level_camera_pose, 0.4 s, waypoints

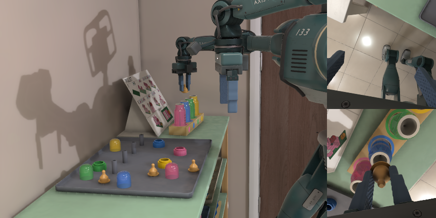R 91 270 1937, 0 100 0, 85 1 53, 25. L 149 174 978, 0 100 0, -1 0 100, 110. Base. Camera 468, -1 19 98, 100 3 0
R523567734500600500585501553025 L537544494500600500499500600110 B500500500

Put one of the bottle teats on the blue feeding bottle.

R522571734500600500585501552022
